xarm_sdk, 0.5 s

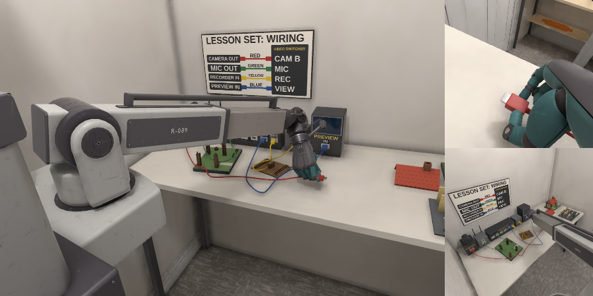R 647 -286 31, 11 -42 -90, -96 -26 1, 1, tips 18 32 104, 19 64 104, 7 31 73, -8 28 66, -17 30 58. Base. Camera -246 -554 596, 73 53 -43, 56 -83 -8
arm.set_servo_cartesian([646.9, -286.3, 31.1, 179.6, -25.5, -74.5])
arm.set_gripper_position(5)
arm.move_thumb(18.3, 31.9, 103.7)
arm.move_index(18.7, 63.6, 104.1)
arm.move_middle(6.8, 31.3, 72.7)
arm.move_ring(-7.8, 27.9, 66.1)
arm.move_little(-16.9, 30.4, 57.5)
base.move(0.0, 0.0, 0.0)

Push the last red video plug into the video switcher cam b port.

arm.set_servo_cartesian([631.7, -275.7, 64.5, 179.6, -25.6, -68.4])
arm.set_gripper_position(0)
arm.move_thumb(18.4, 35.8, 100.7)
arm.move_index(19.4, 58.0, 101.7)
arm.move_middle(6.9, 32.1, 70.2)
arm.move_ring(-7.7, 29.1, 63.4)
arm.move_little(-16.2, 30.5, 57.4)
base.move(-0.1, 0.0, 0.0)
